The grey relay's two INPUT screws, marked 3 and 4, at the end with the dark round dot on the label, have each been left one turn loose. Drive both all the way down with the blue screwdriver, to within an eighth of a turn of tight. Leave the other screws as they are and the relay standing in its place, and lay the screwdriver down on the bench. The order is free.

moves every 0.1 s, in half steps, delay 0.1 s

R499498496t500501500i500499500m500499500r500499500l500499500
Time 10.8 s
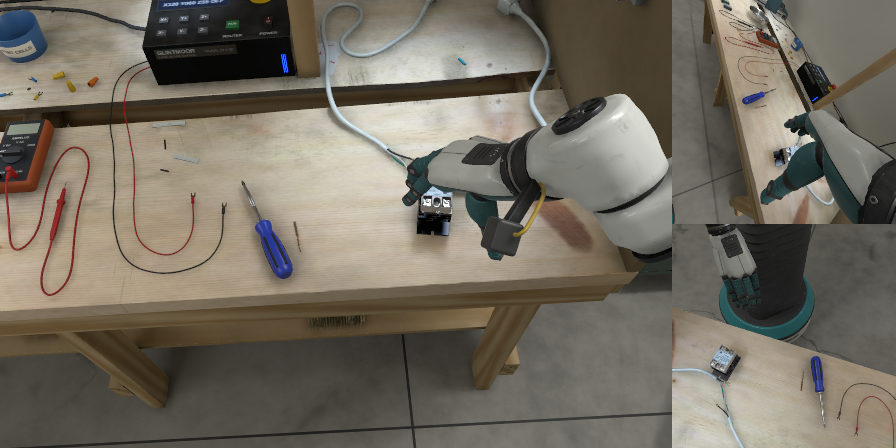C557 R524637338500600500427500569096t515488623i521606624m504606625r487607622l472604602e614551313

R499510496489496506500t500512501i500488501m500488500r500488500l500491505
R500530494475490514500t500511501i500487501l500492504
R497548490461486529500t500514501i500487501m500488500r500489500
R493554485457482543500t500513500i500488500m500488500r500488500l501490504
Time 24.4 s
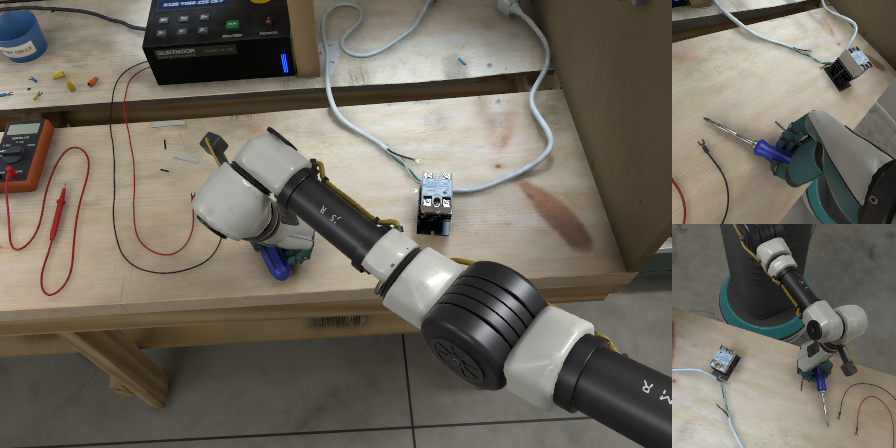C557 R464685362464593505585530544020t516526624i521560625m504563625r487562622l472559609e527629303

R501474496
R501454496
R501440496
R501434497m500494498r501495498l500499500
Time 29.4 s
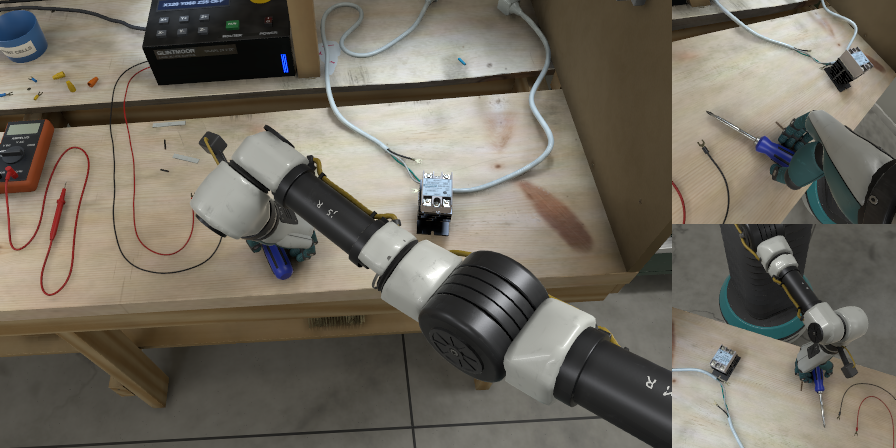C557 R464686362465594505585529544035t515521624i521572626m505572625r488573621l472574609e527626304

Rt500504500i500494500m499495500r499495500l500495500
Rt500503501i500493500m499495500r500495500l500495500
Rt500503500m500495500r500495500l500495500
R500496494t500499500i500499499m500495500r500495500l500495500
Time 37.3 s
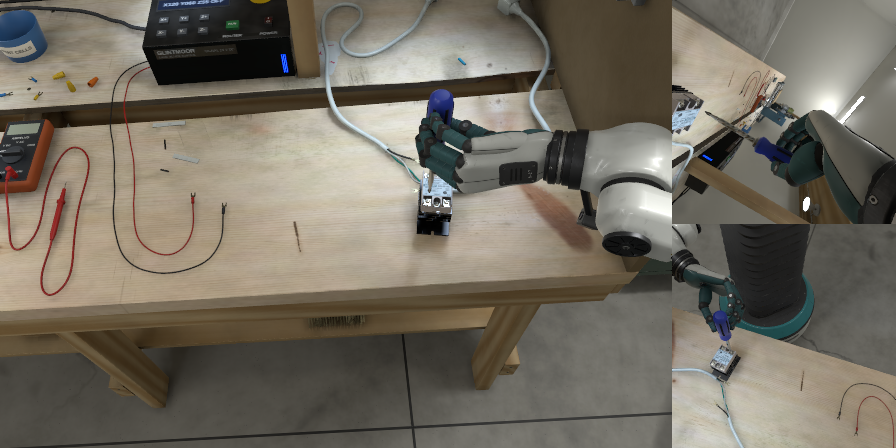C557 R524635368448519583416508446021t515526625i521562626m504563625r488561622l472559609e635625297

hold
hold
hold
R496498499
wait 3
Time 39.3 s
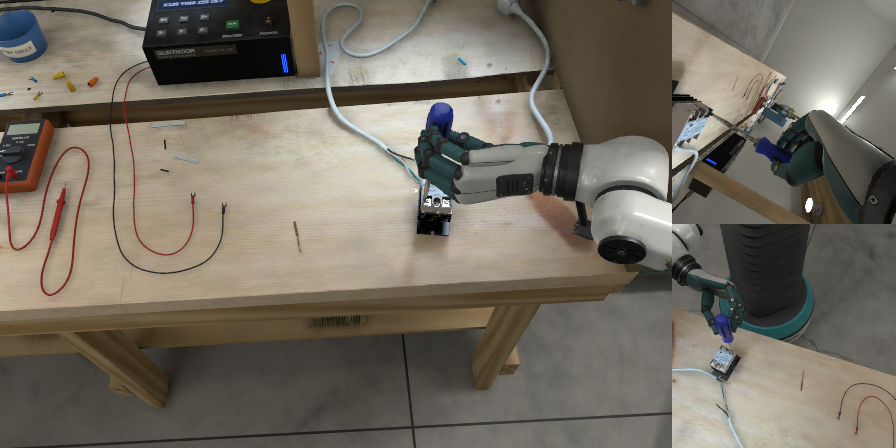C557 R524640368448519583416507446021t515526625i521563626m504563625r487561622l473559609e633629295

R499480498
R497478499499500496500
R497486499498500494500
hold
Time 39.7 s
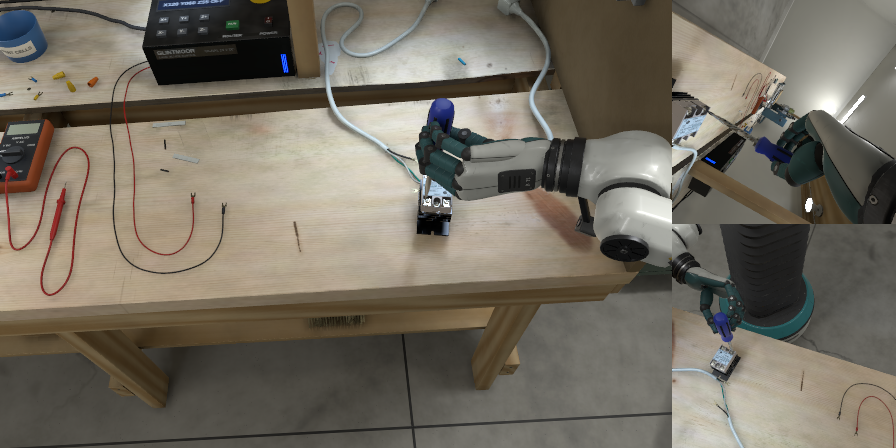C557 R524638368448520583416507446021t515526625i521563626m504563625r487561621l473559609e634627296

hold
hold
R497500497502500499500
R497506497
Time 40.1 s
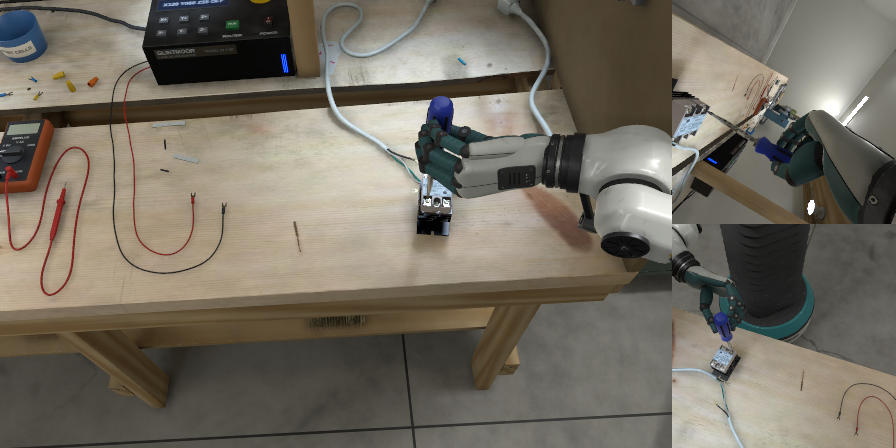C557 R524637368449522583416509446021t515526625i521563626m504563625r487561621l473559609e634626297

R497510497501500497500
R499512498
R499508498
hold
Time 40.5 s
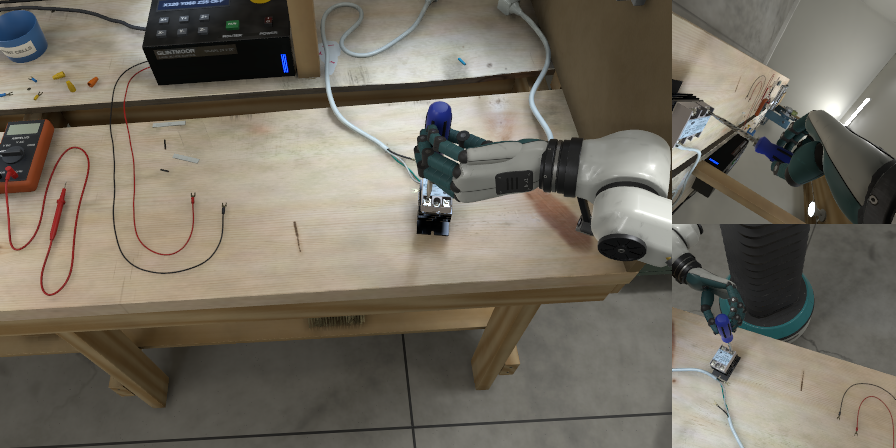C557 R524639368449521583416510446021t515526625i521563626m504563625r487561621l473559609e633628295

hold
hold
R496502499500510500500
R493502498500524500500
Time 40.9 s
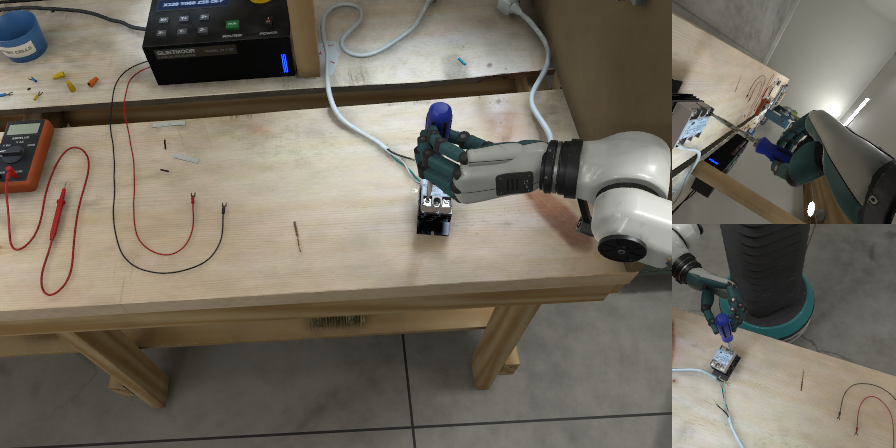C557 R524639368450521584416510447021t515526625i521563626m504563625r487561621l473559609e633630294

R491502497500538500500
R488502495499550498500
R486502496500556500500
R485502499500562500500
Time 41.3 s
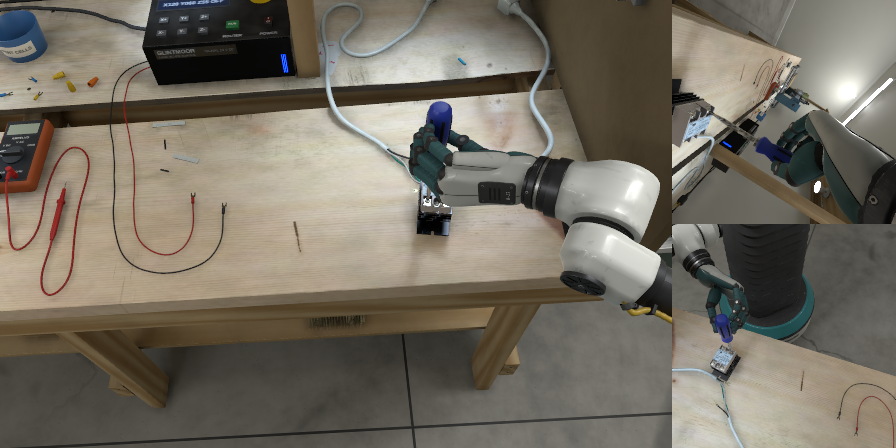C557 R524639368471521593406510468021t515526625i521563626m504563625r487561621l473559609e621644284

R485502500500564500500
R485502500499566498500
R485502500499568498500
R486502502499570498500
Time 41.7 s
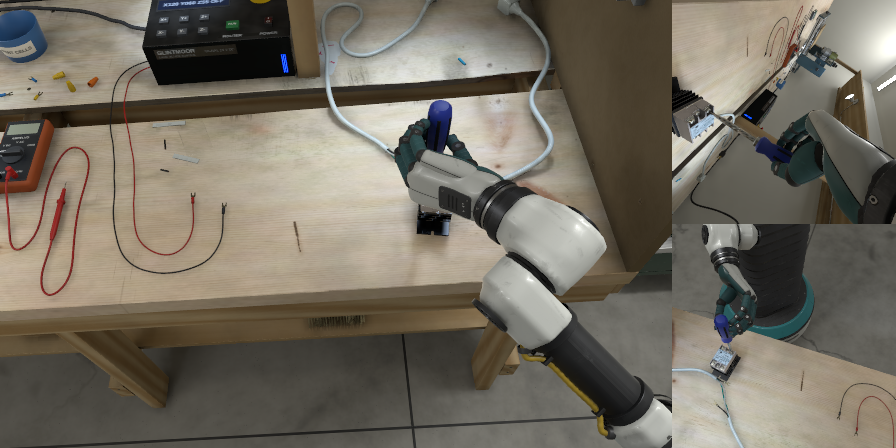C557 R523639368510521597401510508021t515527625i521563626m504563625r487561621l473559609e589658266

R484504503500572500500
R485504505500572500500
R485502507500574500500
R488502508500574500500
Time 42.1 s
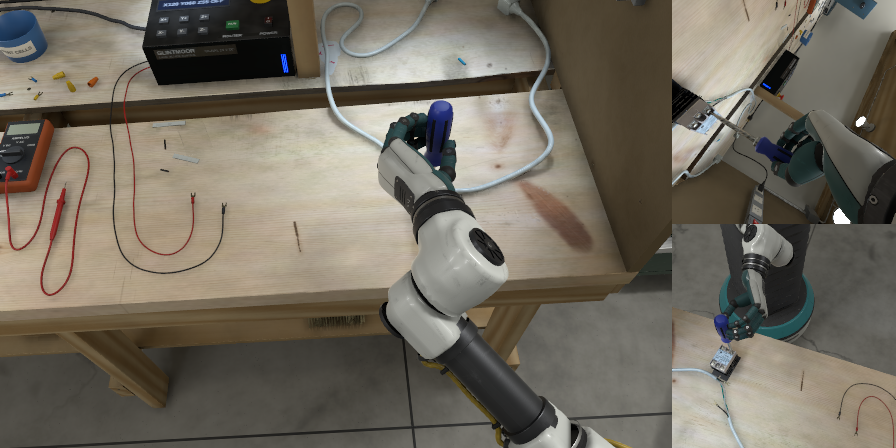C557 R522639369552521583415509551021t515527624i521563626m504563625r487561621l473559609e564656261

R488502510500574500500
R488502510500574500500
R491502511500574500500
R495502510500570500500
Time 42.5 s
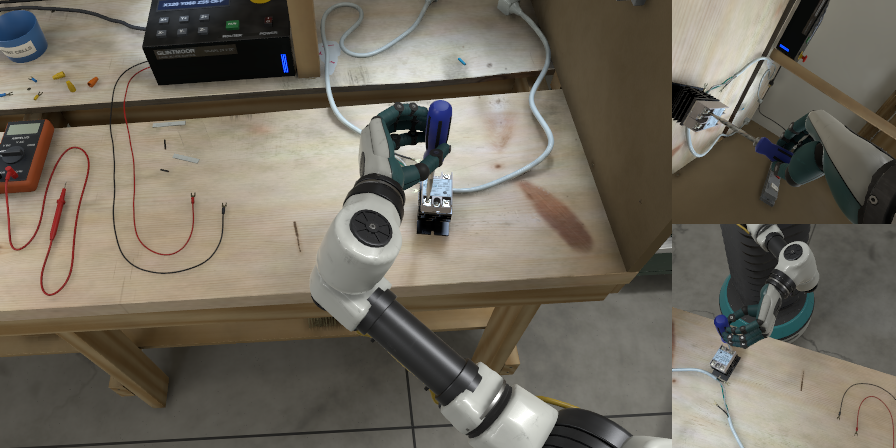C557 R521639370584521550448509585021t515527624i521563626m504563625r487561622l473559609e548647271

R497502509500564500500
R501502508500556500500
R502500506500548500500
R503498503500538500500
